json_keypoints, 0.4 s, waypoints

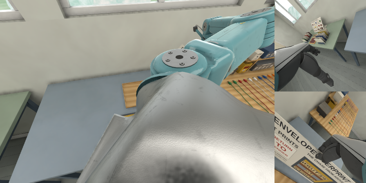R -95 -774 253, 36 22 -91, -77 -48 -42, 0, tips 15 41 123, 20 53 125, 7 53 125. L 407 309 380, 0 0 -100, -100 0 0, 96, tips 15 12 123, 21 -106 124, 4 -106 125. Base. Head -70 51. Camera 48 -72 686, 22 -60 -77, -94 -34 0
{"right": {"points": [-138.1, -800.6, 362.2, -87.4, -769.2, 257.5, -102.9, -778.7, 249.1], "thumb": [15.1, 41.4, 123.3], "index": [19.6, 53.0, 124.9], "middle": [6.8, 53.0, 125.2]}, "left": {"points": [406.6, 309.2, 499.7, 348.7, 309.2, 379.7, 464.7, 309.2, 379.7], "thumb": [15.2, 12.0, 123.1], "index": [21.2, -105.7, 124.2], "middle": [4.1, -106.2, 125.3]}, "base": [0.0, 0.0, 0.000], "head": [-1.219, 0.883]}

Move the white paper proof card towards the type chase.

{"right": {"points": [-94.0, -773.8, 386.1, -56.3, -750.3, 274.2, -72.6, -760.3, 268.4], "thumb": [19.6, 72.1, 106.2], "index": [19.6, 36.3, 117.3], "middle": [4.5, 36.8, 115.3]}, "left": {"points": [406.7, 309.4, 499.6, 348.7, 309.4, 379.6, 464.7, 309.4, 379.6]}, "base": [0.1, 0.1, 0.000]}
